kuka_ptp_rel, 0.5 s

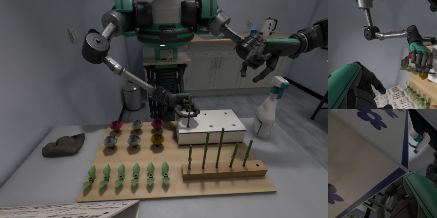R joints 74 24 -126 98 -57 -63 48, 497 38 925, 100 1 0, -1 100 6, 0, tips 17 35 107, 19 56 107, 7 45 65, -10 42 57, -21 41 52. L joints 51 36 -17 70 109 -100 -114, 537 207 1095, 38 -59 -71, 60 74 -30, 10, tips 15 -29 124, 15 -65 125, 6 -43 74, -10 -41 66, -21 -39 59. Torso joints 331. Base. Camera 961 -97 1272, -84 6 -54, 9 100 -3

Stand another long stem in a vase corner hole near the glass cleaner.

R: PTP_REL {A1 -0.09, A2 0.05, A3 -0.04, A4 -0.12, A5 -0.17, A6 0.01, A7 0.15}
R: GRIP(15.1)
R: SET_thumb({thumb_x 0.0, thumb_y -8.7, thumb_z 0.3})
R: SET_index({index_x -1.0, index_y 10.8, index_z 0.3})
R: SET_middle({middle_x 0.0, middle_y -0.4, middle_z 7.4})
R: SET_ring({ring_x 0.1, ring_y -1.0, ring_z 6.2})
R: SET_little({little_x -0.4, little_y -1.0, little_z 3.9})
L: GRIP(10.5)
